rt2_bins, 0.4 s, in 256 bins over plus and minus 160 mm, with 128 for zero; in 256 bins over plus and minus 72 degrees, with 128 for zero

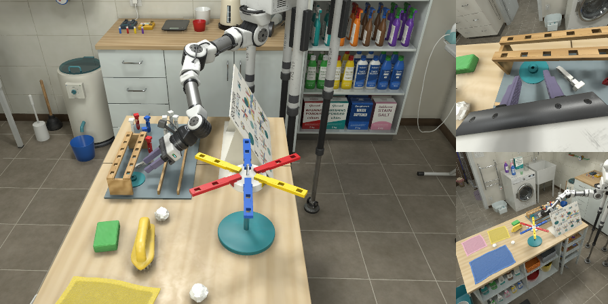R 955 261 925, 75 -35 -55, -43 -90 0, 46. Base. Camera 1437 1305 1741, -51 -64 -57, -78 63 -1

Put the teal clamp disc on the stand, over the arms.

0 141 121 118 128 128 128 149 128 128 128
